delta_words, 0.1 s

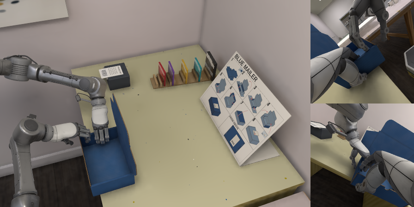R -316 999 789, 20 95 23, 92 -27 29, 50, tips 13 18 134, 25 85 136, 6 84 135, -11 84 131. L -235 1053 832, 5 97 -22, -21 23 95, 10, tips 17 -39 132, 25 -66 135, 7 -65 133, -11 -63 130. Base. Camera 1074, 0 71 71, 100 -1 0

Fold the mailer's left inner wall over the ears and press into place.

R right 3 up 1 tipnear 2 tipleft 2 close 2t500500500i499496501m500500500r500500500 L right 2 down 1 away 1 tipaway 0 open 3t500501500i500498500m500499500r500498500 B500500500
